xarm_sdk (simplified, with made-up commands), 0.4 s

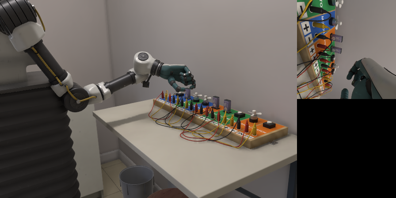R 561 -328 1006, 1 -88 -48, 100 -1 4, 12, tips 17 28 107, 17 66 108, 6 43 74, -10 40 66, -21 39 59. Base. Camera -61 -1108 1261, 47 84 -28, 86 -50 -5
arm.set_servo_cartesian([560.5, -328.0, 1006.0, 174.9, 61.3, 85.0])
arm.set_gripper_position(103)
arm.move_thumb(17.0, 27.9, 106.8)
arm.move_index(17.3, 66.0, 108.0)
arm.move_middle(6.4, 43.1, 74.0)
arm.move_ring(-9.7, 40.4, 66.2)
arm.move_little(-21.4, 39.0, 59.4)
base.move(0.0, 0.0, 0.0)

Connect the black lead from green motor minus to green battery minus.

arm.set_servo_cartesian([560.3, -326.6, 1006.1, 174.8, 61.3, 84.9])
arm.move_thumb(17.0, 28.0, 106.8)
arm.move_index(17.3, 65.7, 108.4)
arm.move_ring(-9.7, 40.4, 66.4)
arm.move_little(-21.5, 39.2, 59.4)
base.move(-0.1, 0.1, 0.0)
